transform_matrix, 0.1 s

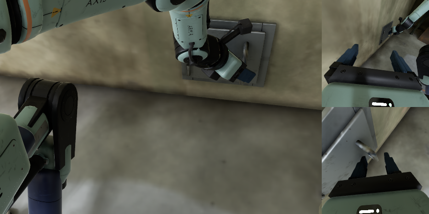R 440 -443 200, 45 -45 -77, -71 -71 0, 50. L 339 63 402, 52 -79 -33, -85 -53 -5, 94. Camera -224 -434 924, 58 17 -80, 19 -98 -7
right matrix: 0.546 -0.706 0.451 0.440 -0.540 -0.708 -0.455 -0.443 0.641 0.005 -0.768 0.200; gripper: 0.050
left matrix: 0.138 -0.845 0.517 0.339 -0.308 -0.532 -0.788 0.063 0.941 -0.051 -0.334 0.402; gripper: 0.094

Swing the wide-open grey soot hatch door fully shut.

right matrix: 0.548 -0.702 0.454 0.415 -0.537 -0.712 -0.453 -0.418 0.642 0.005 -0.767 0.217; gripper: 0.062
